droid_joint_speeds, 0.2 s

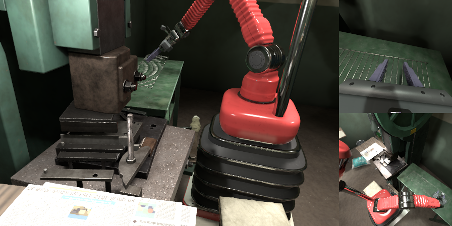R joints 37 33 104 82 29 63, 661 -315 92, 72 6 -69, 13 -99 6, 57. Camera 154 1160 482, 21 -87 -44, -96 -26 5

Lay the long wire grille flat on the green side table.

[0.02, 0.19, 0.00, 0.32, -0.01, -0.38, 0.63]
